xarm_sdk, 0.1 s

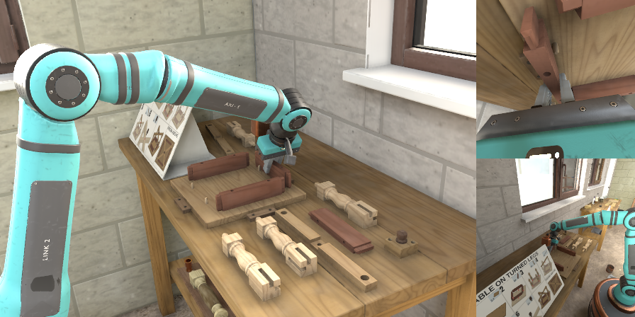R 685 360 45, -10 49 -87, -98 -19 1, 16. Base. Camera 333 -767 570, 21 90 -39, 97 -25 -7
arm.set_servo_cartesian([685.0, 360.3, 44.7, 179.7, 29.9, -79.4])
arm.set_gripper_position(124)
base.move(0.0, 0.0, 0.0)

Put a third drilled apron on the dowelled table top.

arm.set_servo_cartesian([681.9, 360.4, 63.1, 179.7, 29.9, -79.4])
arm.set_gripper_position(55)
